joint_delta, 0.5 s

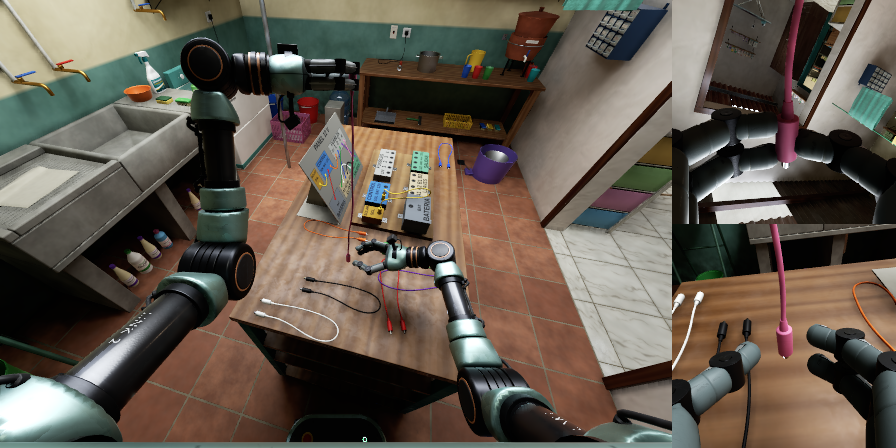R joints 16 6 73 73 -76 7, 566 -73 112, 27 89 -38, 95 -30 -3, 32, tips 0 -25 145, 12 24 147, -12 24 147. L joints 56 -7 88 72 -88 -105, 604 -36 599, 17 -98 -9, 92 19 -34, 8, tips 0 14 129, 12 -11 130, -12 -10 130. Torso joints 836. Base. Head 0 48. Camera 133 1 746, 67 0 -74, 0 -100 0

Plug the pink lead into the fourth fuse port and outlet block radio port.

R502493498490505500499t500500500i500500500m500500500 L500500500500500500492t500487493i500510495m500511493 B500500500
